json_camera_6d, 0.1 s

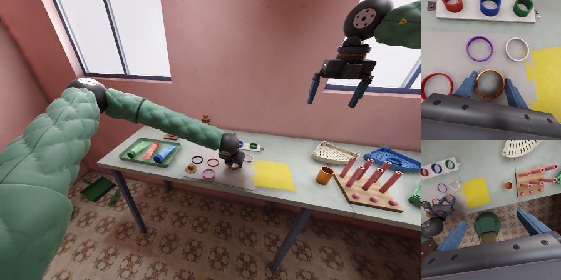R 389 -124 493, 0 84 54, 97 13 -21, 110. L 120 116 770, 24 49 84, 88 26 -40, 60. Base. Camera 541, 0 -84 -55
{"right": {"position": [0.389, -0.124, 0.493], "rotation": [0.247, -0.528, 0.812, 0.969, 0.132, -0.209], "gripper": 0.110}, "left": {"position": [0.120, 0.116, 0.770], "rotation": [0.411, -0.835, 0.365, 0.878, 0.256, -0.404], "gripper": 0.060}, "base": [0.000, 0.000, 0.000]}

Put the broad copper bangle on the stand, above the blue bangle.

{"right": {"position": [0.389, -0.124, 0.493], "rotation": [0.247, -0.529, 0.812, 0.969, 0.132, -0.209], "gripper": 0.110}, "left": {"position": [0.120, 0.104, 0.762], "rotation": [0.411, -0.835, 0.365, 0.878, 0.256, -0.404], "gripper": 0.056}, "base": [0.000, 0.000, 0.000]}
